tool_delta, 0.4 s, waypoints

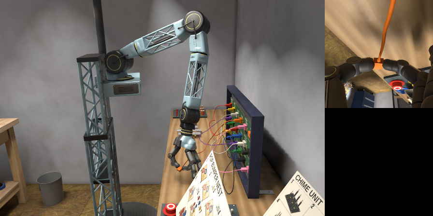R 62 673 1191, -21 95 -24, 81 3 -59, 14, tips 0 -20 158, 30 106 171, 0 17 159, -30 96 176. Base. Camera 753, -1 28 96, 100 5 0

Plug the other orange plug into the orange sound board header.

R469505447487513443487t500509495i500495503m500486492r500499500 B500500500
